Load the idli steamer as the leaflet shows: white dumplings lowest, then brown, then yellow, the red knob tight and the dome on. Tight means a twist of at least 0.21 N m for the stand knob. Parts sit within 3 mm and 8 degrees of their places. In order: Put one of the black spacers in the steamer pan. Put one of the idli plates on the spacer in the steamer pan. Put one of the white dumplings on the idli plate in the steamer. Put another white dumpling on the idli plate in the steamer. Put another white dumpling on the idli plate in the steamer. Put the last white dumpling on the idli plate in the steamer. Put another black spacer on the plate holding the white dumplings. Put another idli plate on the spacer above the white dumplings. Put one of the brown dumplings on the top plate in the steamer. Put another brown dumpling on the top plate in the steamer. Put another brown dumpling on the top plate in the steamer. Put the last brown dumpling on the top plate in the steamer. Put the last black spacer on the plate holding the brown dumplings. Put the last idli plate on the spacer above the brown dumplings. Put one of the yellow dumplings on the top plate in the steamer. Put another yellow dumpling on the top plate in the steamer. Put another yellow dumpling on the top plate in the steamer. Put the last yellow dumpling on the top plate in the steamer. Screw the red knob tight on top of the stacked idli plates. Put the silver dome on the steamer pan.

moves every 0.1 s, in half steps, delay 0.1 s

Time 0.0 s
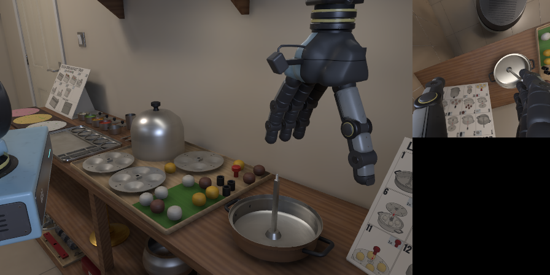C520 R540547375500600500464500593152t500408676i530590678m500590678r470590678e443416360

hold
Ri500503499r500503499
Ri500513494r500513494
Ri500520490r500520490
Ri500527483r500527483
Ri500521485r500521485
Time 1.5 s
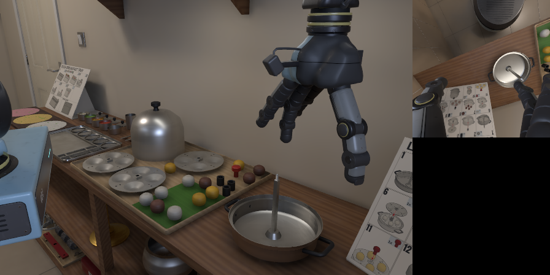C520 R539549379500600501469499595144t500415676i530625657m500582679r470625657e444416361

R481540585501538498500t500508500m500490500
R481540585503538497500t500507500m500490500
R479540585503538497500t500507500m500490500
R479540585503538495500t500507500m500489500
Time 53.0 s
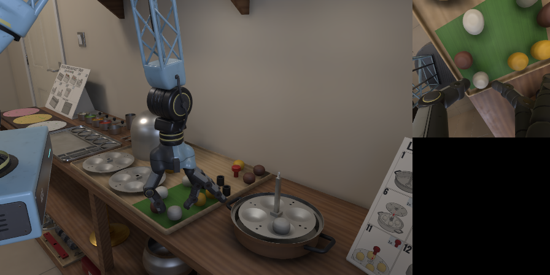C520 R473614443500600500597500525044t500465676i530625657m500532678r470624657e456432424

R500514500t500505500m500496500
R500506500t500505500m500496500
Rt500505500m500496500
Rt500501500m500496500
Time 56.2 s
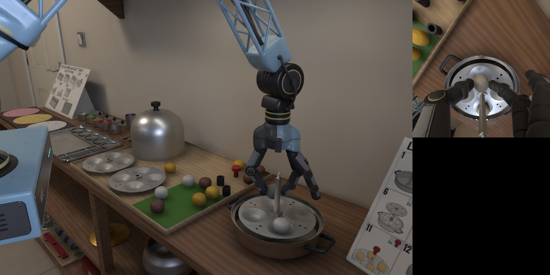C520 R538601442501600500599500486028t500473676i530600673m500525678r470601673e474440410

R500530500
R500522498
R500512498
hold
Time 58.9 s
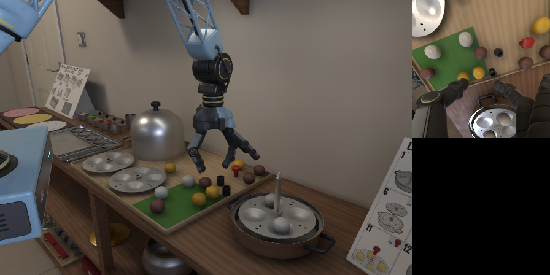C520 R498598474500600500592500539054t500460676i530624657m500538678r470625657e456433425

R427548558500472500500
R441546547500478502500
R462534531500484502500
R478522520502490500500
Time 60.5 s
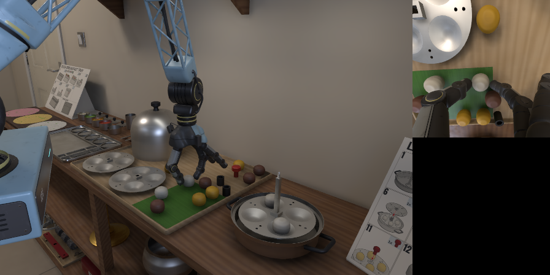C520 R481616490500600500580500560035t500469676i530623658m500528678r470625657e456444443

Rt500502499m500498499
Rt500504499i500499500m500493498r500496503
R500500498t500505498i500495504m500492497r500493506
R500486498i500493506m500491498r500492506
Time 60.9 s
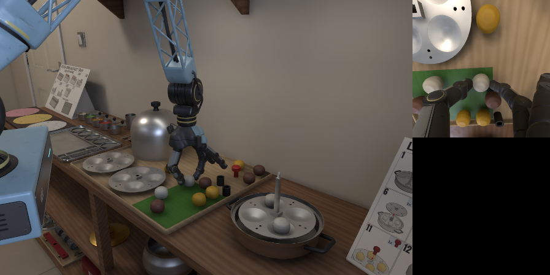C520 R481616490500600500580500560032t500471676i530619662m500526678r470621660e456444443

R503470497t500506498i500495504m500492498r500492506
R520446489500494500500i500497502r500492506
R540434476500486500500i500497502r500492505
R565436462500476500500i500497502r500492505
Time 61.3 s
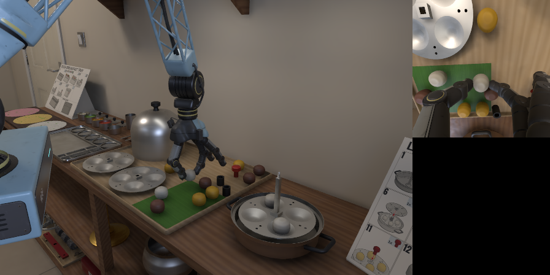C520 R483609489500600500578500562031t500472676i530613667m500525678r470613666e455441439

R579448453498470500500i500496503r500492505
R591460450499468502500e548492423
R593462449500468502500i500498501r500494504e548496423
R595462449500468500500i500501499e544498426
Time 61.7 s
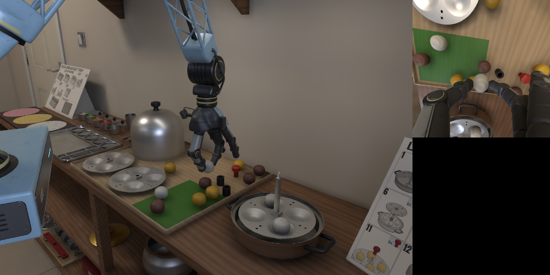C520 R499599480500600500564500577030t500472675i530609670m500525678r470604672e461436425

R591462450500468500500e538498434
R591466450500468500500i500498501
R592468445500468500500
R591470442500468500500
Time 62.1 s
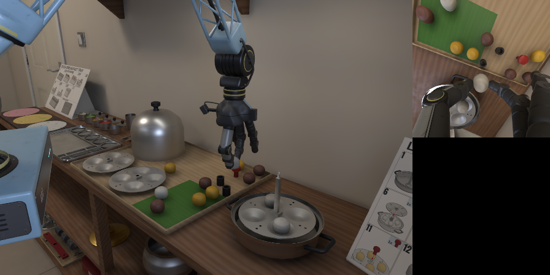C520 R519591468500600500542500591029t500472675i530608670m500525678r470601674e471436407

R589474442500468500500i500497502m500493498
R588482436500468500500
R582492429498466500500
R576504422500466500500
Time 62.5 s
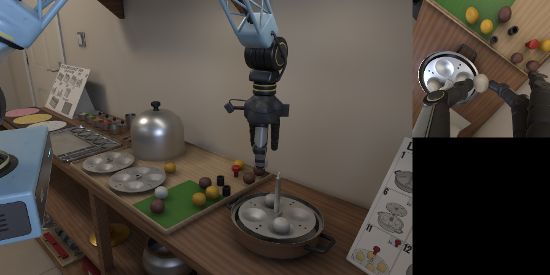C520 R535587457500600500523500597029t500472675i530605672m500525678r470600674e476437398

R567516417500466500500
R555532411500470500500
R543542414500472498500
R529548423500478498500
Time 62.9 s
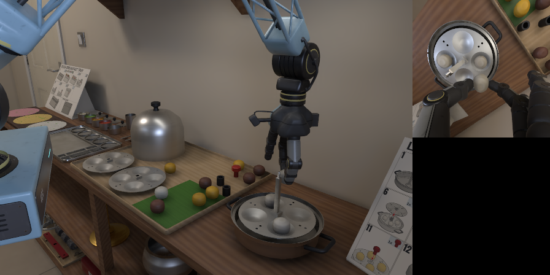C520 R549592438500600500498500600029t500472675i530605672m500524678r470600674e485443384

R520542438500482498500
R512530456500488500500
R508518471
R503508487500498500500
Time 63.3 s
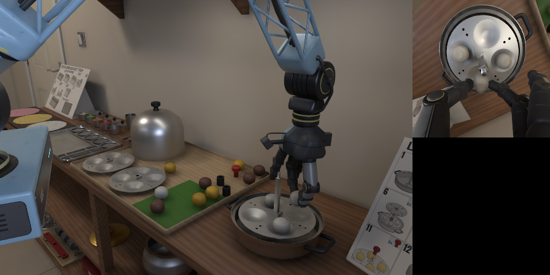C520 R552599429500600500488500599029t500472675i530605672m500524678r470600674e488446379

hold
hold
R500510500
R500522502
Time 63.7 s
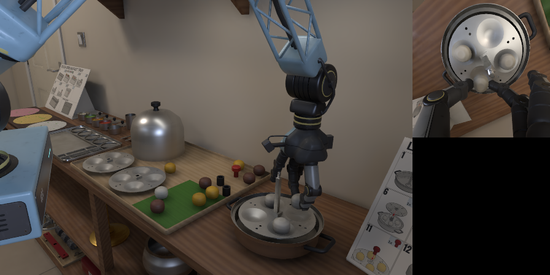C520 R552599428500600500488500599029t500472675i530605672m500524678r470600674e488447378

R500532502
R500534502
R500526500
R500518500
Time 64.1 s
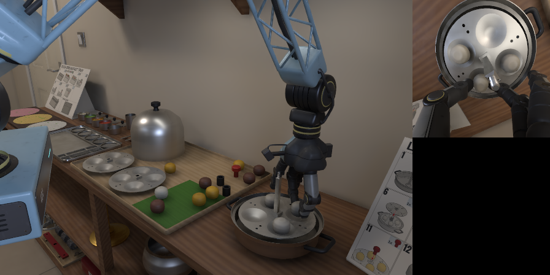C520 R552606428500600500488500599029t500472675i530605672m500524678r470600674e491450379

hold
hold
hold
Rt500502500m500497499
R500498500t500499500m500499500
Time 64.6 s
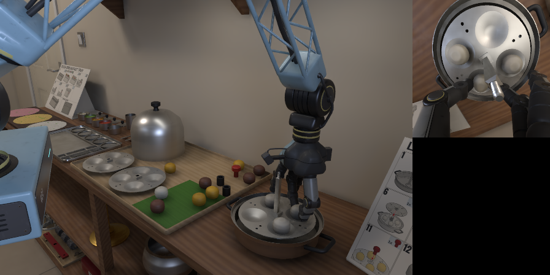C520 R552607428500600500488500599029t500472675i530605672m500524678r470600674e492451380

Rm500501500
hold
Rt500499500m500501500
R500498500m500501500
